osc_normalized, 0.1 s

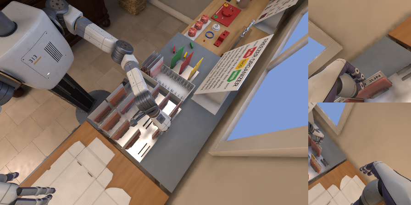R 450 -401 465, 0 0 -100, 100 0 0, 96, tips 15 -12 123, 21 106 124, 4 106 125, -13 107 122, -28 104 102. L 714 -67 153, 0 0 -100, -95 30 0, 0, tips 15 -42 124, 24 -51 126, 6 -52 124, -10 -41 57, -21 -41 52. Base. Camera 730 -209 906, -12 33 -94, 93 37 1

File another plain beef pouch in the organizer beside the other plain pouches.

[0.000, 0.000, 0.000, 0.000, 0.000, 0.000, -1.00, 0.000, 0.000, 0.000, 0.000, 0.000, 0.000, 0.000, 0.000, 0.000, 0.000, 0.000, 0.000, 0.000, 0.000, 0.000, -0.002, 0.001, 0.002, 0.000, 0.000, 0.000, 0.99, 0.000, 0.000, 0.000, 0.000, 0.000, 0.000, 0.000, 0.000, 0.000, 0.000, 0.000, 0.000, 0.000, 0.000, 0.000, 0.000, 0.000, 0.000]
